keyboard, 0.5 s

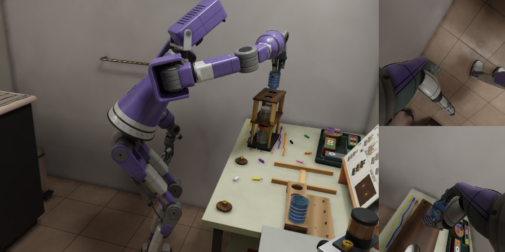R 461 383 1764, -1 100 -1, 43 1 90, 52, tips 17 13 124, 23 79 125, 7 80 125, -11 43 56. L -120 1027 1970, -51 59 -62, -28 -80 -53, 96, tips 15 12 123, 21 -106 124, 4 -106 125, -13 -107 122. Base. Camera 1512, 2 37 93, 100 -5 0

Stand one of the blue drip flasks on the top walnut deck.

R> f27 x15 thumb -2 0 0
